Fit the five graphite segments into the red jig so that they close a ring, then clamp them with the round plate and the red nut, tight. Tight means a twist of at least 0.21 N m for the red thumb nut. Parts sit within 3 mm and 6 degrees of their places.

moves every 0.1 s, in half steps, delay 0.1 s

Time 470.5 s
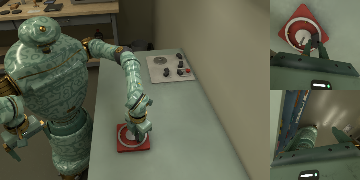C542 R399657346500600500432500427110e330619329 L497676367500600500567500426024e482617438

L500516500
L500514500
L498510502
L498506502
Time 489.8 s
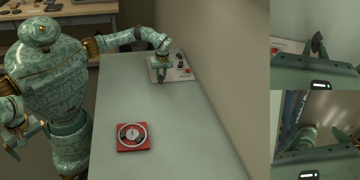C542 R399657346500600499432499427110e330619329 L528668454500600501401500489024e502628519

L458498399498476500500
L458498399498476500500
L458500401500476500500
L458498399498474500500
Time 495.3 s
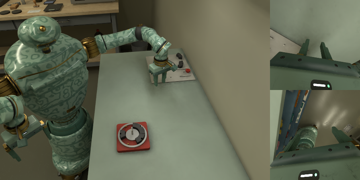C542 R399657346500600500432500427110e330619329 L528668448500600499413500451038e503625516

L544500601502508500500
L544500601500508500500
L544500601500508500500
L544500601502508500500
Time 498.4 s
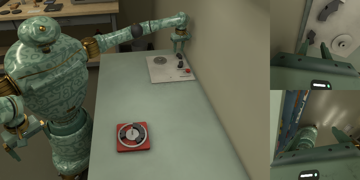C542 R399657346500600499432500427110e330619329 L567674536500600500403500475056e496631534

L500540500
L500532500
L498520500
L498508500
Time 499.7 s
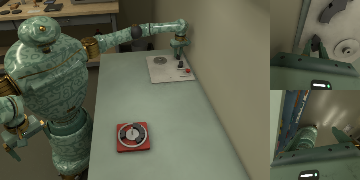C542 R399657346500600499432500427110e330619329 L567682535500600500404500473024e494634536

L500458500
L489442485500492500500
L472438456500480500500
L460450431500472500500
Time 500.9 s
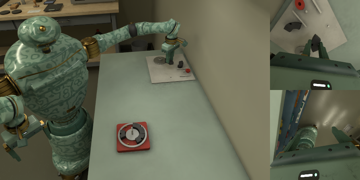C542 R399657346500600499432500427110e330619329 L545668496501600501429501430024e491633540

L444500404498468502500
L444500404498466502500
L446500404498466502500e525486460
L446500406498468502500
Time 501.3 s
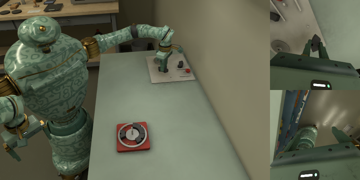C542 R399657346500600499432500427110e330619329 L534668476501600500449501414024e495632534

L444500406500468500500
L444500406500468500500
L446500406498468502500
L447498408498468502500
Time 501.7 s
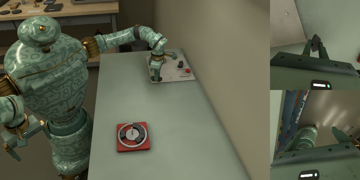C542 R399657346500600499432499427110e330618329 L523668455501600501471501404024e501629522

L446500406498466500500
L446500406498466500500
L446498406498468500500
L447498408498468500500
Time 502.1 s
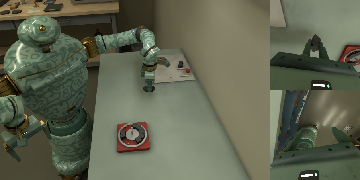C542 R399657346500600499432499427110e330618329 L511668435500600500496500400024e506624506

L446500406498468500500
L448500406498468500500
L448498406498468500500
L447500408498466500500
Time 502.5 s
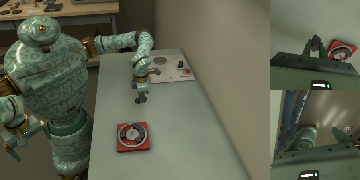C542 R399657346500600499432499427110e330618329 L500668414501600501520500402024e506619486

L447500408498466500500
L449504410498470500500
L453508417498472500500
L465516437498478500500
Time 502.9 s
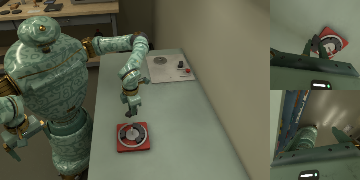C542 R399657346500600499432499427110e330618329 L489668394500600501544500410024e500614465

L479522464498486500500
L491520485
L498510496
L498502498
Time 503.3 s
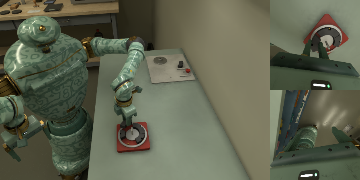C542 R399657346500600499432500427110e330618329 L484673385500600500554500416024e496615456

hold
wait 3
L500498502
L500498504
hold
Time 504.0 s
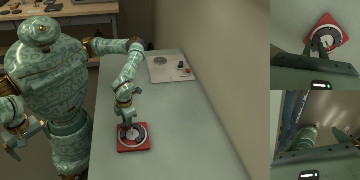C542 R399657346500600500432500427110e330619329 L484673384500600500554500416024e496616456

hold
hold
L500508502500502500500
L500516502500506500500
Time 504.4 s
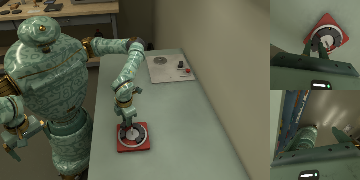C542 R399657346500600500432500427110e330619329 L484673385500600500553500415024e496616456

L502514500
L502510498
L502510498
L500512498
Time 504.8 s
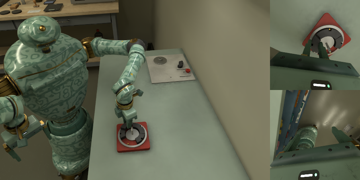C542 R399657346500600500432500427110e330619329 L485676384500600500551500414024e496618456

L500512500
L500514502
L500512502
L500506502
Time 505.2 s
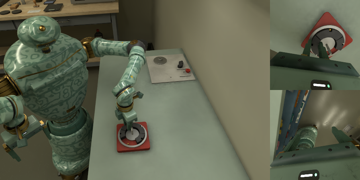C542 R399657346500600500432500427110e330618329 L485679384500600500551500414024e497620455

hold
hold
L500502502500500500514
hold
hold
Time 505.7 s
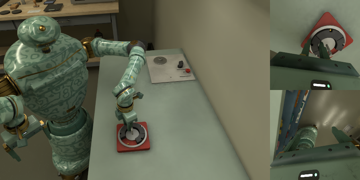C542 R399657346500600499432500427110e330619329 L485680384500600500551500414038e497620455

hold
L498482502
L500458506
L514446525500496500500e506472524
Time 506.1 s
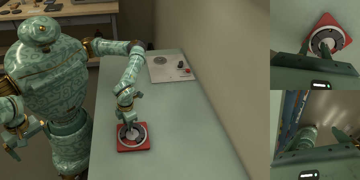C542 R399657346500600500432500427110e330619329 L485677384500600500551500414038e497619456

L532450554500490500500e516464555
L548464576500486500500e522464578
L555478586500486500500
L559490590502486502500
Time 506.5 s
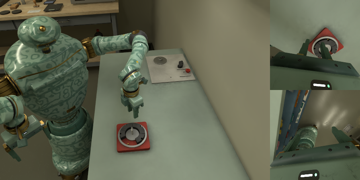C542 R399657346500600500432500427110e330619329 L493668396501600499558499418038e500612467

L559498592502486502500
L559500592502486500500
L559500592502488500500
L559500592500488500500
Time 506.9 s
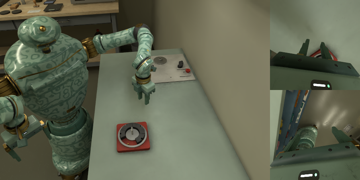C542 R399657346500600500432500427110e330619329 L506668416500600500566499425038e504612486

L557500592500486500500
L557500592502486500500
L557500592502486500500
L559500592502486500500
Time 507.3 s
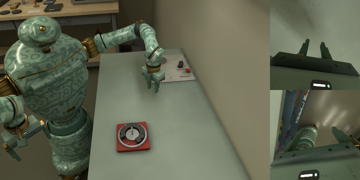C542 R399657346500600500432500427110e330619329 L518668436500600499573499431038e504615505

L559500590502486500500
L559500590502486500500
L559500590500486500500
L559498592500486500500
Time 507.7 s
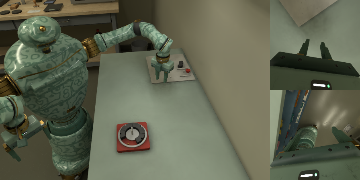C542 R399657346500600500432500427110e330619329 L531668455500600500580500440038e501620519

L557498590502488500500
L557498590502488498500
L559500590500486498500
L559500590500486500500
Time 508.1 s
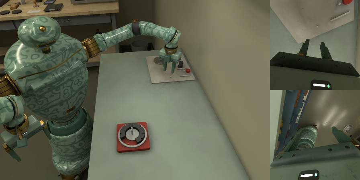C542 R399657346500600500432500427110e330619329 L544668475500600499585500448038e498624529

L559500590502486500500
L559500590502486498500
L559500590502488498500
L557502586502488498500
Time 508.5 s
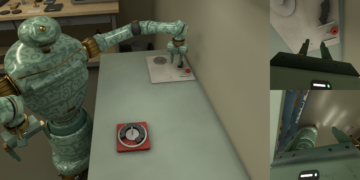C542 R399657346500600500432500427110e330619329 L557668495500600499590500457038e496626532

L552504578502488498500
L541508561502490498500
L525514540
L514514519502498500500
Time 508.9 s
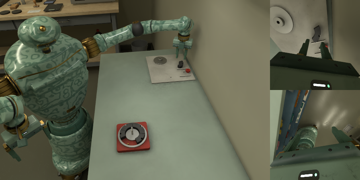C542 R399657346500600499432500427110e330619329 L567669510500600500593500464038e498626529

L506508506
L502502502
L500500502500500498500
hold
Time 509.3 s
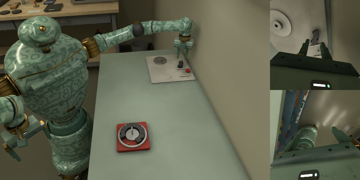C542 R399657346500600499432500427110e330619329 L568671512500600500593500464038e498627528

hold
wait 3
L500498500
hold
hold
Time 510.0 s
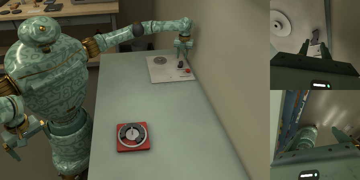C542 R399657346500600499432500427110e330619329 L568671512500600500593500464038e498627528

hold
L498516500500498500500
L498534500
L500542500
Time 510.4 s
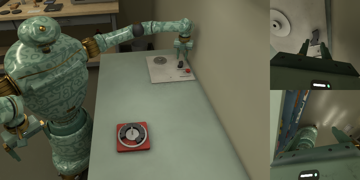C542 R399657346500600499432500427110e330619329 L568674512500600500594500465038e498627529

L500540500
L498530502
L498518502
L500508500
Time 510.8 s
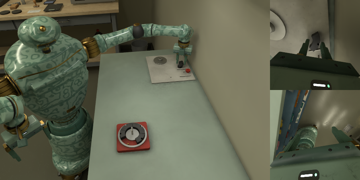C542 R399657346500600499432500427110e330619329 L568682512500600500594500465038e498630530

L500502500
hold
hold
L498498500500500500481
hold
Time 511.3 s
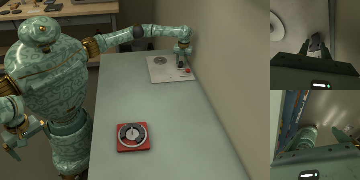C542 R399657346500600499432500427110e330619329 L568682512500600500594500465038e498630530

hold
hold
L500494500
L500472500
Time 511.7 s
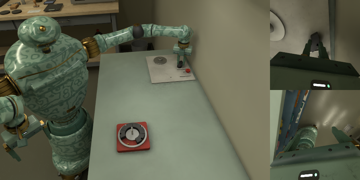C542 R399657346500600499432500427110e330619329 L568682512500600500594500465025e498630530

L498444498500502500500
L491420489500510500500
L484412475500520500500
L470422450500526500500
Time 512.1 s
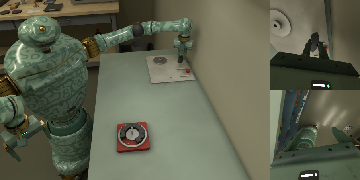C542 R399657346500600499432500427110e330619329 L567669510500600500592499460025e498627529

L458440429500528500500
L451464416500528502500
L449484408500526502500e499486492
L446494406500526502500
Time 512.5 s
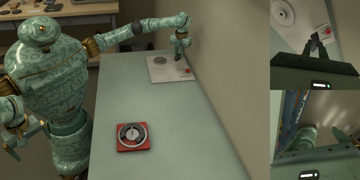C542 R399657346500600499432500427110e330619329 L558658494501600500582499443025e498624529

L444498406500526502500
L444500406500526502500
L446500404500526502500
L446500404498528502500
